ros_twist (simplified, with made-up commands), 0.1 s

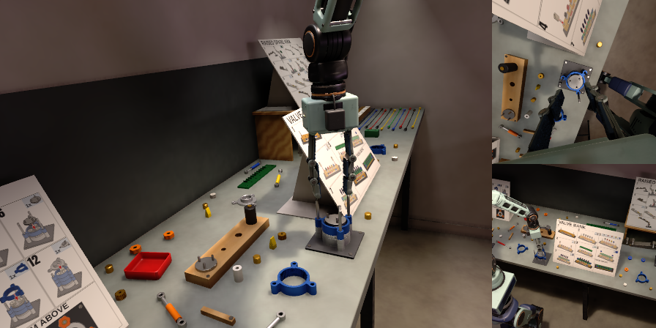R 364 -140 139, 0 -1 -100, -86 -51 0, 51. Base. Camera 181 474 411, 50 -80 -31, -86 -49 -12

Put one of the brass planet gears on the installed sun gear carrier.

twist: {linear: {x: 0.150, y: 0.136, z: 0.036}, angular: {x: -0.04, y: -0.03, z: 0.69}}
gripper: {position: 0.029}
cmd_vel: {linear: {x: 0.000, y: 0.000}, angular: {z: 0.00}}
